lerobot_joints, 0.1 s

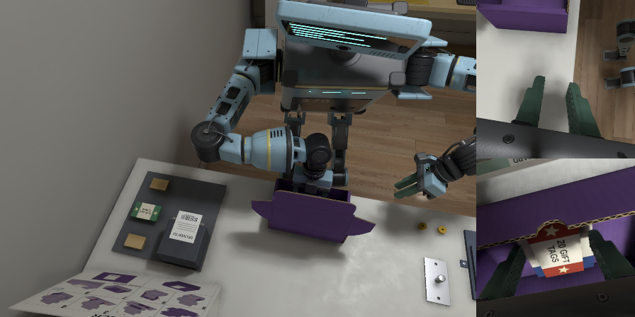R joints 118 26 -90 121 -111 93 -78, 455 -70 864, 31 -3 -95, 14 99 1, 74. L joints 149 61 -115 121 -59 56 -57, 444 182 948, 2 -54 -84, -96 23 -17, 26. Torso joints 348. Base. Camera 924 -173 1812, -54 -12 -83, -11 99 -7
{"right_j1.pos": 118.5, "right_j2.pos": 26.2, "right_j3.pos": -90.5, "right_j4.pos": 120.7, "right_j5.pos": -110.7, "right_j6.pos": 93.0, "right_j7.pos": -77.7, "right_grip.pos": 67, "left_j1.pos": 149.4, "left_j2.pos": 61.1, "left_j3.pos": -115.5, "left_j4.pos": 120.6, "left_j5.pos": -58.9, "left_j6.pos": 56.3, "left_j7.pos": -57.2, "left_grip.pos": 24, "t1.pos": 348.0, "forward.pos": 0.0, "left.pos": 0.0, "turn_left.pos": 0.0}

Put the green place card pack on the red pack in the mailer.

{"right_j1.pos": 121.4, "right_j2.pos": 26.6, "right_j3.pos": -87.5, "right_j4.pos": 121.7, "right_j5.pos": -106.3, "right_j6.pos": 95.4, "right_j7.pos": -77.9, "right_grip.pos": 67, "left_j1.pos": 149.5, "left_j2.pos": 61.1, "left_j3.pos": -115.5, "left_j4.pos": 120.7, "left_j5.pos": -58.9, "left_j6.pos": 56.3, "left_j7.pos": -57.2, "left_grip.pos": 24, "t1.pos": 348.0, "forward.pos": 0.0, "left.pos": 0.0, "turn_left.pos": 0.0}
